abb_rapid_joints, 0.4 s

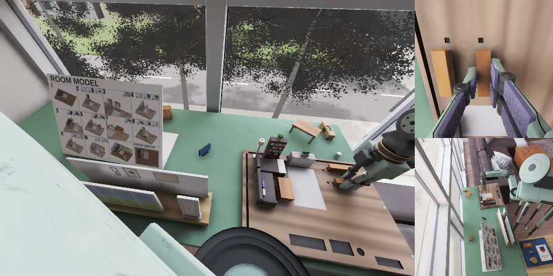R joints 78 98 -82 106 100 -96 -86, 663 -197 54, 0 0 -100, -91 -42 0, 17. Torso joints 567. Base. Head 34 48. Camera 221 44 515, 55 37 -74, 56 -83 0
MoveAbsJ [77.9,97.6,-81.8,105.8,99.9,-95.8,-85.9], vmax, fine, tool0;
g_MoveTo 16.7;
Set_torso [567.4];
Set_base [0.0,0.0,0.0];
Set_head [34.0,48.0];

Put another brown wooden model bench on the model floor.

g_MoveTo 31.7;
Set_base [-0.1,-0.1,0.0];
Set_head [33.9,48.0];
